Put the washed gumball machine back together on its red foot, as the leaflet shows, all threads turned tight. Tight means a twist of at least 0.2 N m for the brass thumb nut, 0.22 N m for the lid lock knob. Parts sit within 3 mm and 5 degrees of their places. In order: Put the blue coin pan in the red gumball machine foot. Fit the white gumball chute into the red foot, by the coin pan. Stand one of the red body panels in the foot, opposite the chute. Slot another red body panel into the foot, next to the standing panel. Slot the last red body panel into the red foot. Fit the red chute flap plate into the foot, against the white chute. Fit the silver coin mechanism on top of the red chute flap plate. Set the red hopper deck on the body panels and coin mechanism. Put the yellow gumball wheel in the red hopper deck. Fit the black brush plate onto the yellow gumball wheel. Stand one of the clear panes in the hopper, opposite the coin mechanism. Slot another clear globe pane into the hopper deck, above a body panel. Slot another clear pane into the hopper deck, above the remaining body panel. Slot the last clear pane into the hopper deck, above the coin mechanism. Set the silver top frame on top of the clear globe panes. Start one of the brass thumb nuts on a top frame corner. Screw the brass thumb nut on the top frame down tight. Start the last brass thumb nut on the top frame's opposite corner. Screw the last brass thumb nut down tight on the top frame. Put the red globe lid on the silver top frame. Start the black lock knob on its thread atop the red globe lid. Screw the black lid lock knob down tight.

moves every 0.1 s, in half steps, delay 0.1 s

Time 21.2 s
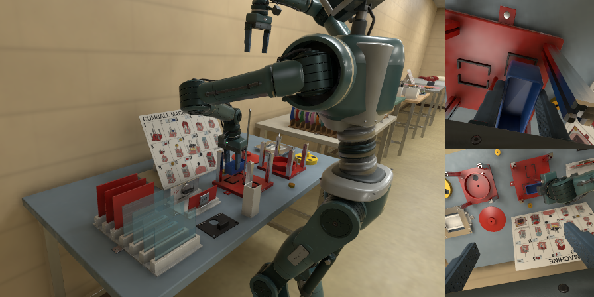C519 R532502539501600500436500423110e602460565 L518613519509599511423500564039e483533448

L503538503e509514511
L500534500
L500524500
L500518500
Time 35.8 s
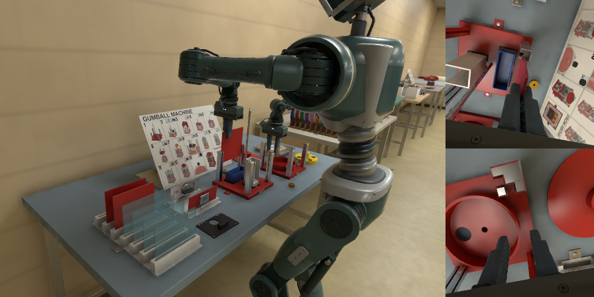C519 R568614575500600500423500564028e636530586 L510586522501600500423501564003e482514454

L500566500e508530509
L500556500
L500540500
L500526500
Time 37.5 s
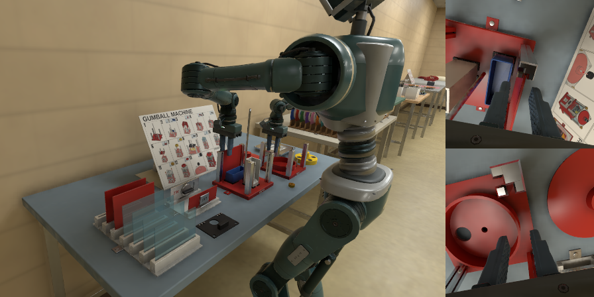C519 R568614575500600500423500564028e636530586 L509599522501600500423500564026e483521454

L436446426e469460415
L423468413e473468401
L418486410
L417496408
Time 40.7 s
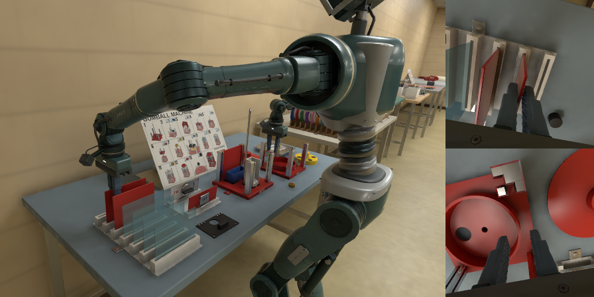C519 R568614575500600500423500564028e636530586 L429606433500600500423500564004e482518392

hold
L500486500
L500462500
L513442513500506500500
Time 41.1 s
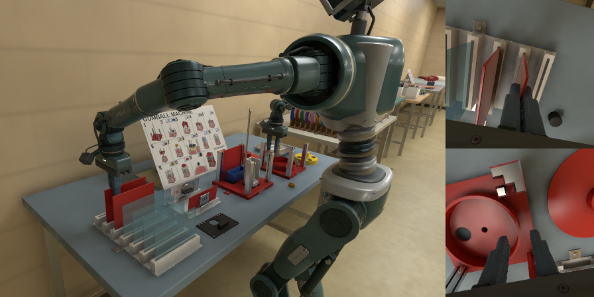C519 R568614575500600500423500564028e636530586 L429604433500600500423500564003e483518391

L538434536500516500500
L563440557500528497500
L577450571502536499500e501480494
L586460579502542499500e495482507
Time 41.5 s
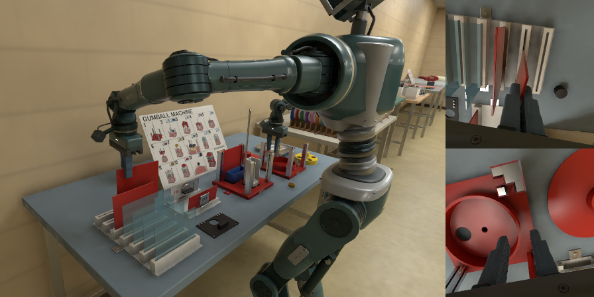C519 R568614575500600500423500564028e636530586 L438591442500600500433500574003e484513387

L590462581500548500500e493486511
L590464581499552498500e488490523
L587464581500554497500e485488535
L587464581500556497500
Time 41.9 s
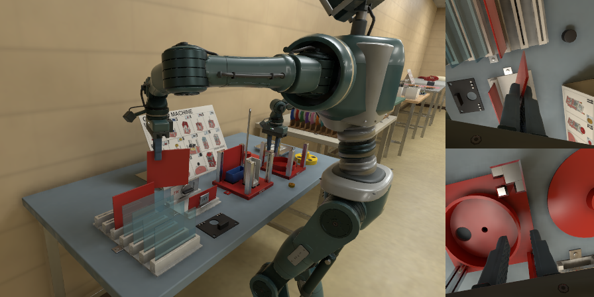C519 R568614575500600500423500564028e636530586 L457583459500600500463500593003e483510390

L587464581500558500500
L589464583500558500500
L589464580502556499500e482482572
L589464580502556499500
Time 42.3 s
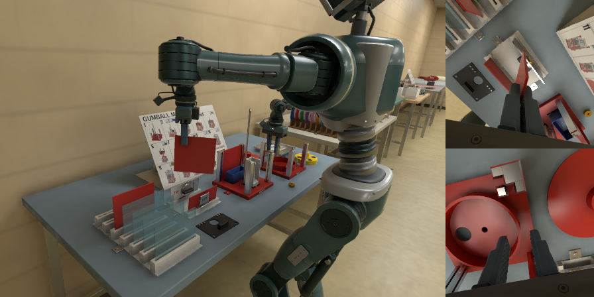C519 R568614575500600500423500564028e636530586 L475576477500600499505501600003e479508401

L587464581502554499500
L587464581500552500500
L587466581500548500500
L584470576500542500500e504478600
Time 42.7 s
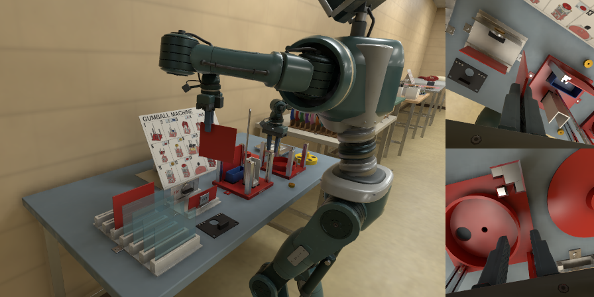C519 R568614575500600500423500564028e636530586 L494568494499600500543501590003e476504419

L577480571500534497500
L561494559502524499500
L543514540502514499500
L525518524502506499500
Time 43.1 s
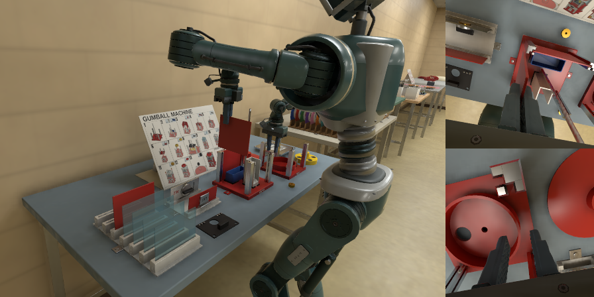C519 R568614575500600500423500564028e636530586 L509565508500600500563500578003e477501438

hold
L501502502500500500500
hold
hold
L499504498497500500500
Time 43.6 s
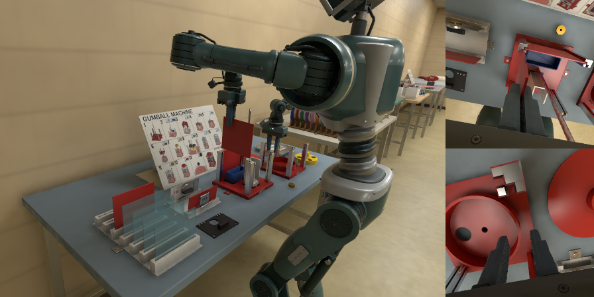C519 R568614575500600500423500564028e636530586 L511567510500600500564500577003e478503442

L499508498496500498500
L499514498
L499518498
L502522499
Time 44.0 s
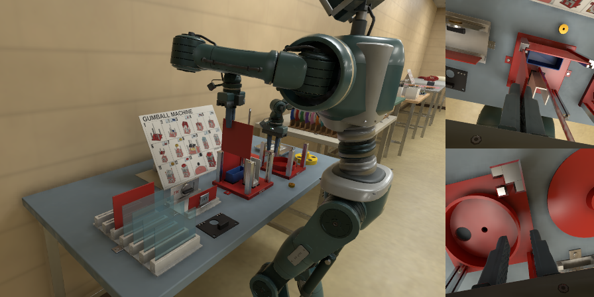C519 R568614575500600500423500564028e636530586 L511570509501600499564501577003e478504443

L500524500
L500534500
L500548500e502518509
L500562500
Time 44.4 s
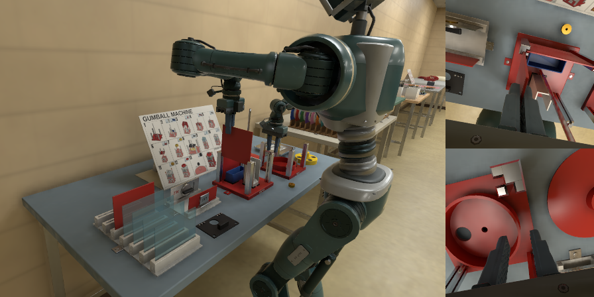C519 R568614575500600500423500564028e636530586 L511576509501600498564501577003e478507443

L500570500
L500576500
L500574500
L500566500
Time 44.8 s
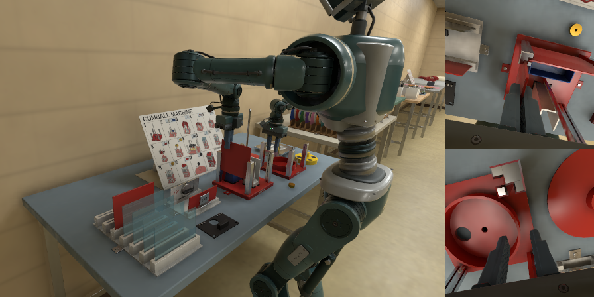C519 R568614575500600500423500564028e636530586 L511592509501600498564501577003e479514445

L500556500
L500540500
L500524500
L500510500
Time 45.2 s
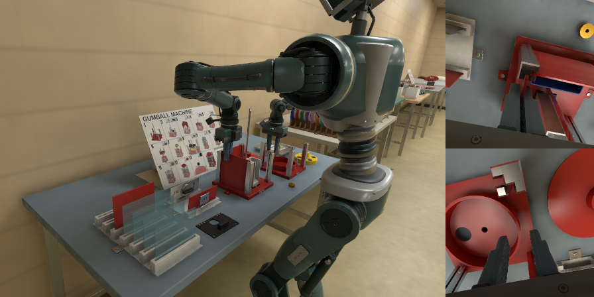C519 R568614575500600500423500564028e636530586 L511603509501600499564501577003e480521446

L500502500
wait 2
L500502500500500500523
Le501496504
hold
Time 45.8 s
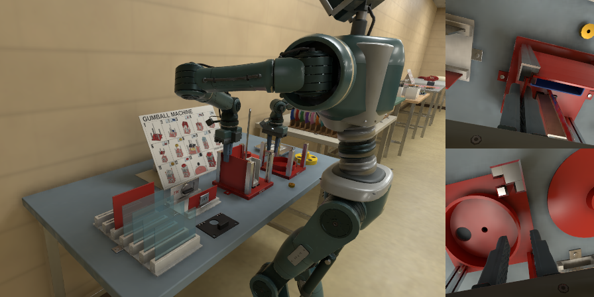C519 R568614575500600500423500564028e636530586 L511603509501600499564501577003e480522446

L500500500
hold
hold
L500482500
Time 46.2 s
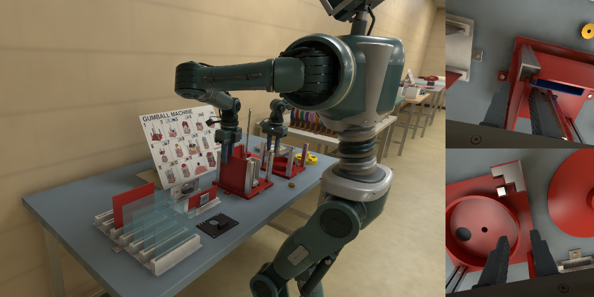C519 R568614575500600500423500564028e636530586 L511604509501600499564501577026e480521447

L499452498
L485432481
L461432452500498500500
L439446429500486500500e479458408
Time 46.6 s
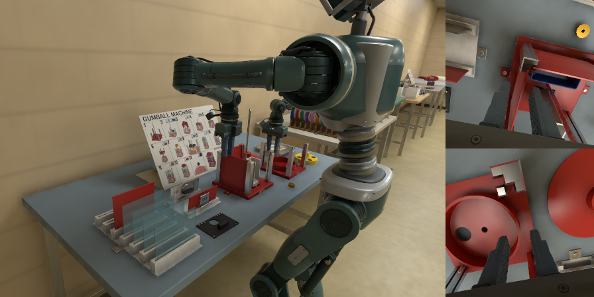C519 R568614575500600500423500564028e636530586 L510595508501600499564501577026e479517444

L429466416500470497500
L423484413502458496500
L422494411503450497500
L422500411503444497500
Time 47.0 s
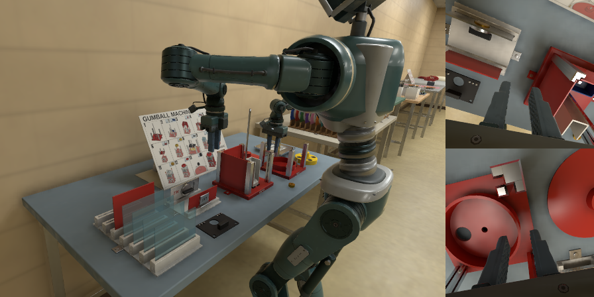C519 R568614575500600500423500564028e636530586 L495587491502600500548499588026e475511421

L422502411502440496500
L422502414501440494500e525496407
L424502417501440494500e528494420
L425500419501438494500
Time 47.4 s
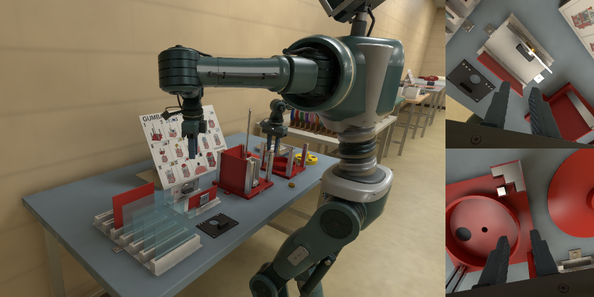C519 R568614575500600500423500564028e636530586 L479587472504600504507496600026e480511398

L426502416501438494500
L424502414501440494500
L423500413499440493500
L420500413501442492500
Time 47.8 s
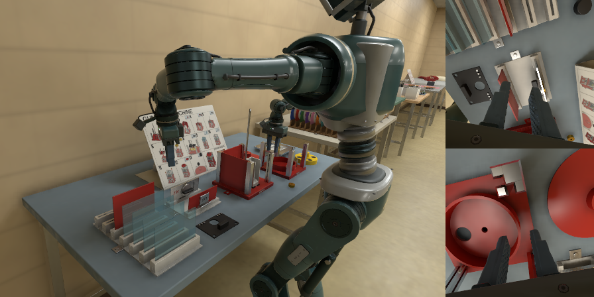C519 R568614575500600500423500564028e636530586 L463587454506600507462496592026e486511383

L419502411499448493500
L422506414501456494500
L430514421499466496500
L444528438499478498500
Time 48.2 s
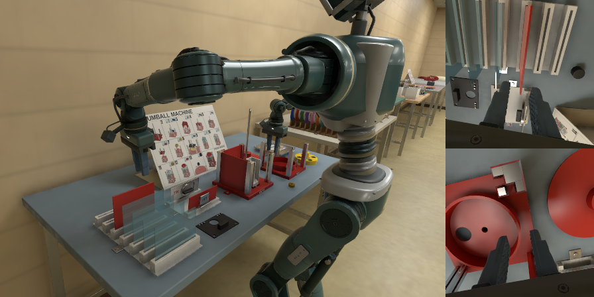C519 R568614575500600500423500564028e636530586 L446588436509599510430499571026e490512377

L463542461e489500512
L482552481500498500500e488502517
L493556495e488510517
L501556502
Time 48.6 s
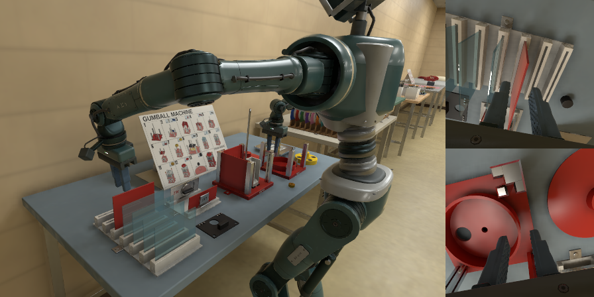C519 R568614575500600500423500564028e636530586 L437596426509599511423500564026e489513379

L503546503
L501530502
hold
hold
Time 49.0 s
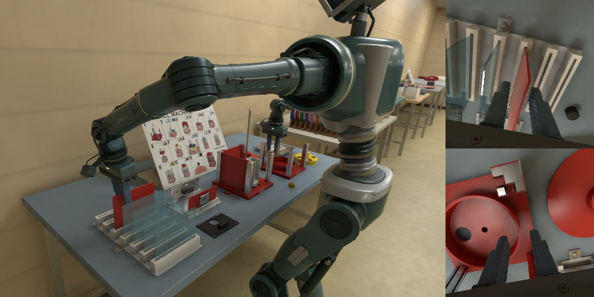C519 R568614575500600500423500564028e636530586 L437606426509599511423500564026e487516382

hold
L501500502
L501500502500500500474
L500500500
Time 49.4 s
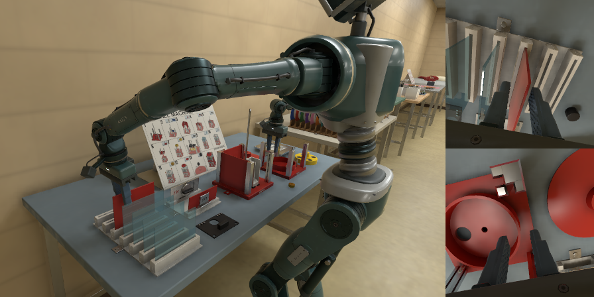C519 R568614575500600500423500564028e636530586 L438606426509599511423500564024e487516382

hold
hold
hold
hold
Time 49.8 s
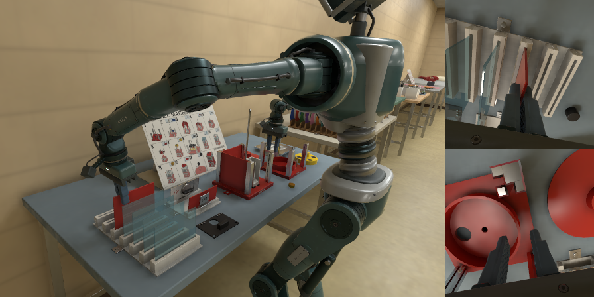C519 R568614575500600500423500564028e636530586 L437606426509599511423500564003e487516382

L500496500
L500474500
L502448506500498500500
L514434530500492500500
L528432560500484500500
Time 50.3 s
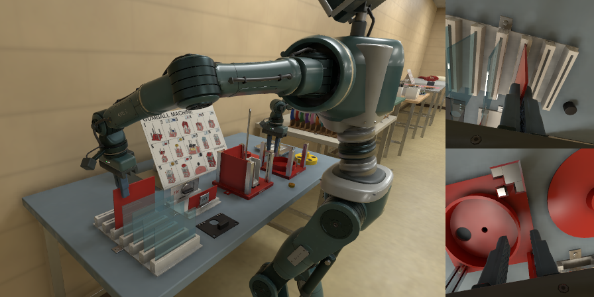C519 R568614575500600500423500564028e636530586 L438599427509599510422500563003e488514380

L540438583497476500500
L549446597497470500500
L551454606499466498500
L551456606499464498500e476486540
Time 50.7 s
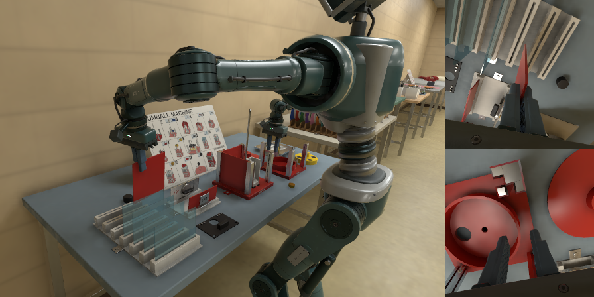C519 R568614575500600500423500564028e636530586 L447586445506599510412500547003e488512381

L550456604497460500500e474480550
L550454604497458500500e472482557
L552456605499458498500e472482567
L552456605500456500500e475476570
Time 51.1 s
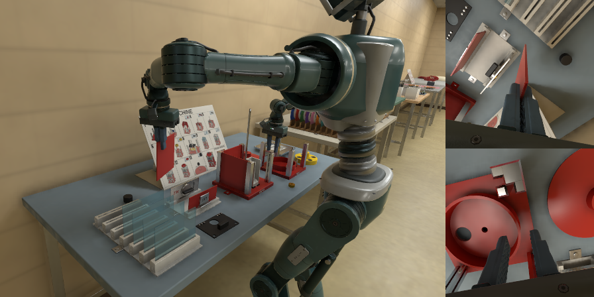C519 R568614575500600500423500564028e636530586 L457577468502600510402500520003e482508391

L552456605500454500500
L555458602500454500500
L561462600500454500500
L569466596502454499500
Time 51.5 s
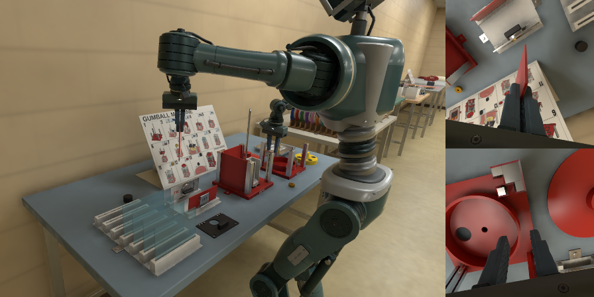C519 R568614575500600500423500564028e636530586 L469568490498600509401499487003e477504408

L579474590503454500500e497478588
L587482584503456500500e505472594
L595488577501458502500
L600492571503458500500
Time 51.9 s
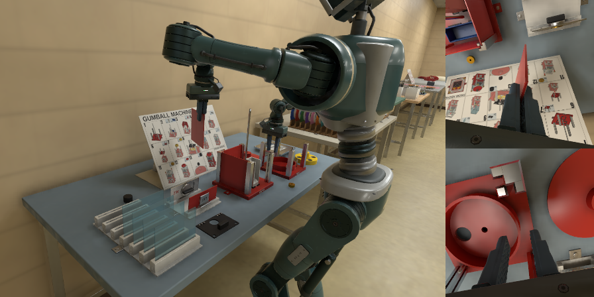C519 R568614575500600500423500564028e636530586 L486563509494599509411499455003e476499428

L604494567503460500500
L606498563503464500500
L608500562503468500500e536488594
L610502555503470500500
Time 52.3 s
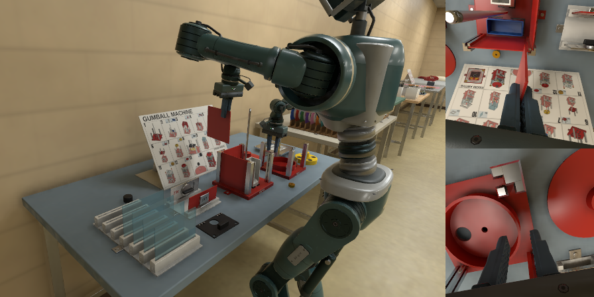C519 R568614575500600500423500564028e636530586 L509563523491599509426499432003e481497448

L613506537503478500500
L615512517503488500500
L607516495
L594516479e530500540
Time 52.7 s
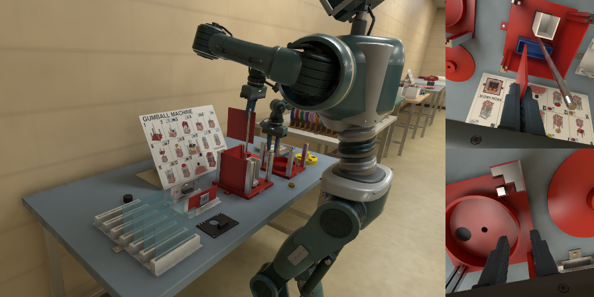C519 R568614575500600500423500564028e636530586 L533564530489599509436500423003e490495466

L575514477e525498531
L554512481e524498527
L531506490
hold
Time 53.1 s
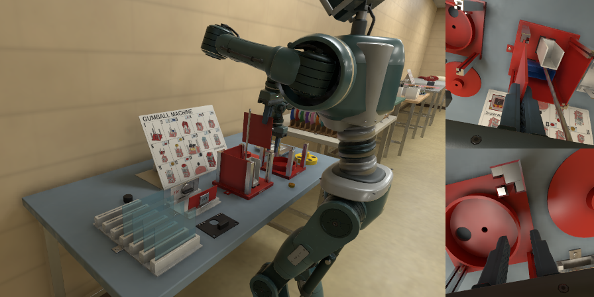C519 R568614575500600500423500564028e636530586 L547568526489599509436500423003e496495474

L500498500
hold
hold
L500504500500500503500
L498508501501500504500
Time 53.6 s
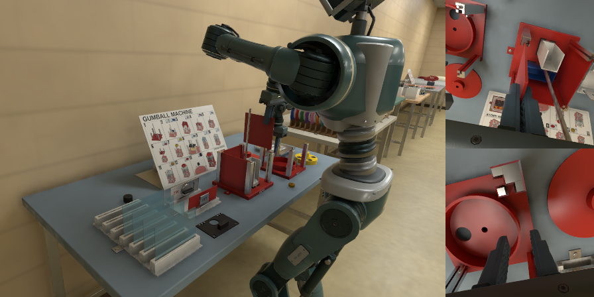C519 R568614575500600500423500564028e636530586 L548567526490599509436500423003e497495474

L498514501
L500518500
L500520500
L500524500
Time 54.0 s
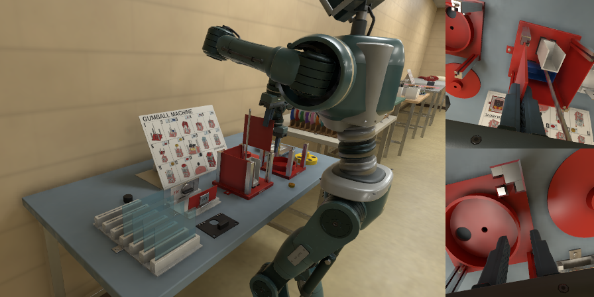C519 R568614575500600500423500564028e636530586 L548570526488599510436500423003e497497475

L500536500
L500550500
L500562500
L500570500
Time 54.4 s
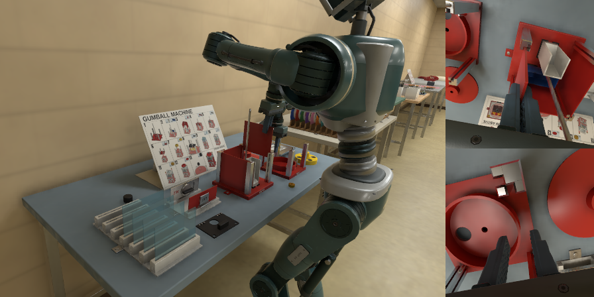C519 R568614575500600500423500564028e636530586 L548578526488599510436500423003e497501476

L500574500e506538511
L500574500e510538512
L500564500e510534510
L499554498
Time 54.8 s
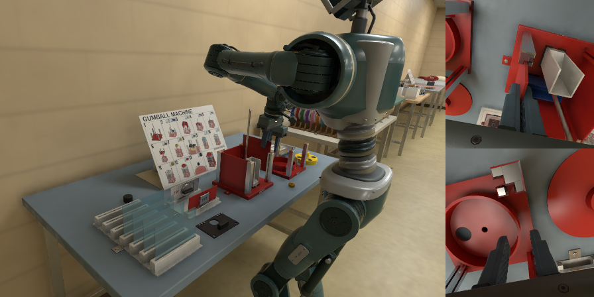C519 R567614575500600500423500564028e636529586 L548594526488599510436500423003e499510479

L500536500
L500526500
hold
L499502498
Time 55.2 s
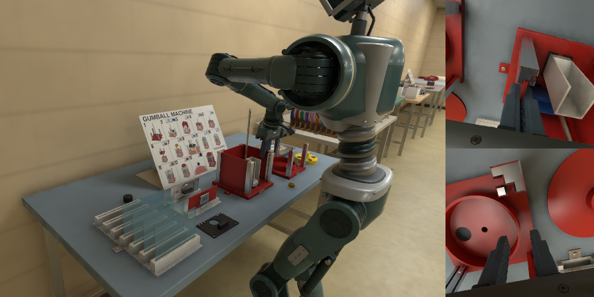C519 R568614575500600500423500564028e636530586 L548603526488599510436500423003e500515480

hold
hold
L500500500498500501523
hold
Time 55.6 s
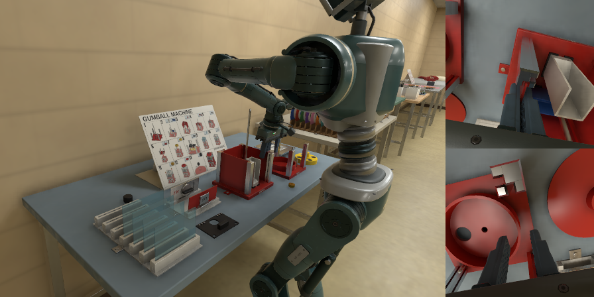C519 R568614575500600500423500564028e636530586 L548603526488599510436500423003e500516479

hold
hold
hold
hold
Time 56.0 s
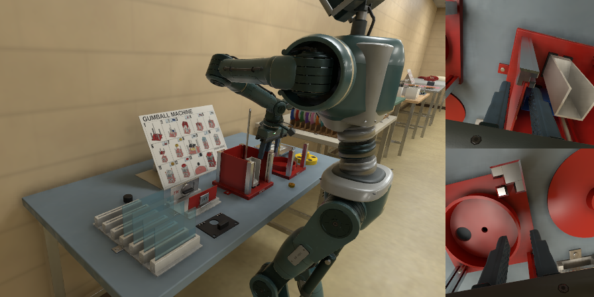C519 R568614575500600500423500564028e636530586 L548603526488599509436499423026e500516480

L500496500
L500470500
L498440494
L489424465
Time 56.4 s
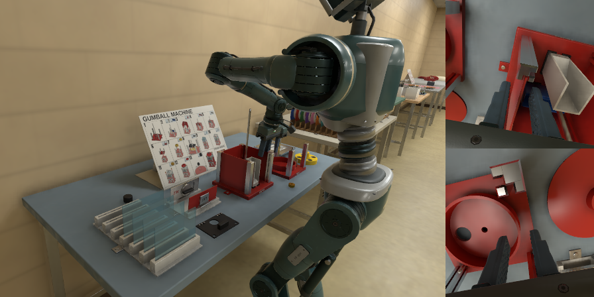C519 R568614575500600500423500564028e636530586 L548599526487599509436499423026e500514479

L478424433e458438452
L470430413500504500500
L465438407497512500500
L449468410494530499500
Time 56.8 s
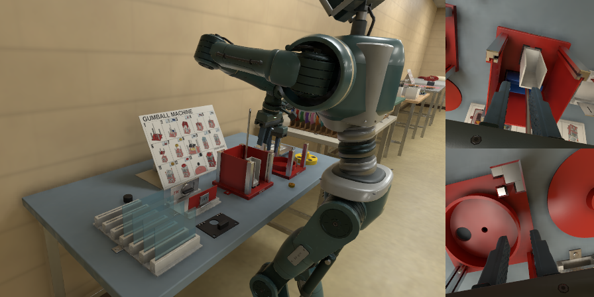C519 R568614575500600500423500564028e636530586 L543583511488599510434499425026e492502470

L433498415490548500500e450480401
L425522424490556500500e457490401
L427532436490560500500e465496407
L430536443489560499500
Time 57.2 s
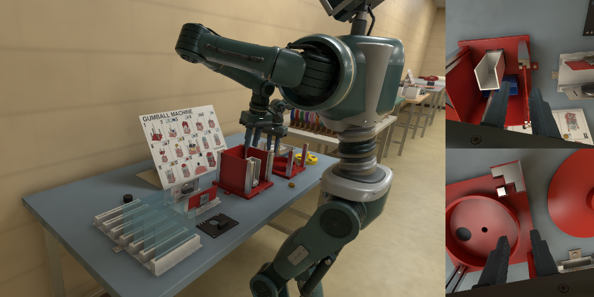C519 R568614575500600500423500564028e636530586 L529583494491599508412496452026e481497449

L433536447492560499500
L432534449493562498500e487514415
L435534450493562498500e490528412
L435534450493562498500e492540403
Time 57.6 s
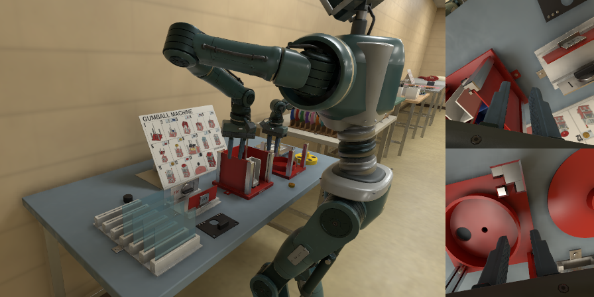C519 R568614575500600500423500564028e636530586 L514591483495600505400495495026e477499431

L433536447494562499500e501550403
L427538443494562499500e508544406
L425538443496560498500e514532416
L427536446496554498500e518528428
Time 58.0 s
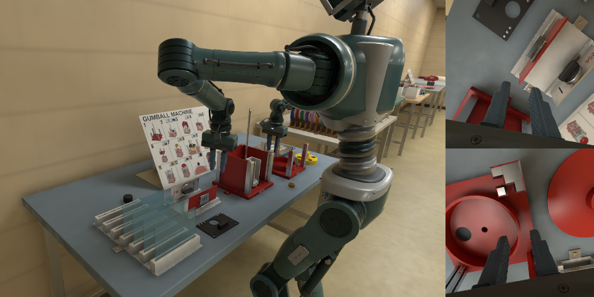C519 R568614575500600500423500564028e636529586 L499599471498600502408497539026e477508410

L432534449496544498500e517524442
L446528456499528498500
L459520469500516500500
L478512482
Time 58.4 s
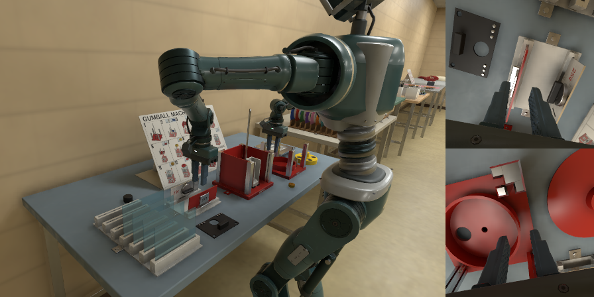C519 R568614575500600500423500564028e636530586 L486606461500600501422500562026e480513397

hold
hold
hold
hold
L500518500
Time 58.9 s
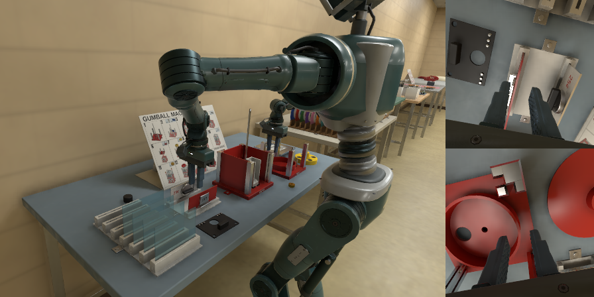C519 R568614575500600500423500564028e636530586 L484606460500600500423500564026e481513395

L500536500500502500500
L500544500
L500542500
L500536500e499524508
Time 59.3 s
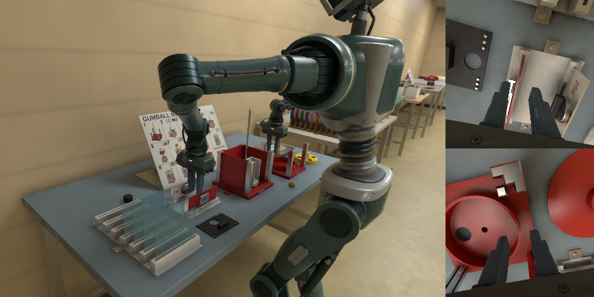C519 R568614575500600500423500564028e636530586 L484614460500600500424500564026e480515397

L500526500e501522504
L500514500e502512499
hold
hold
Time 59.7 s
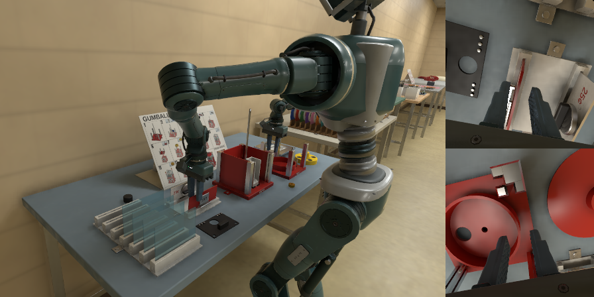C519 R568614575500600500423500564028e636530586 L485618460500600500424500565026e480519399

hold
L500500500500500500474
hold
hold
hold
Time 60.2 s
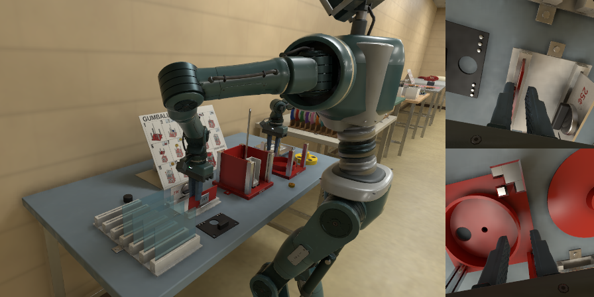C519 R568614575500600500423500564028e636530586 L485618460500600500424500565012e480519399

hold
hold
L500486500
L501460502
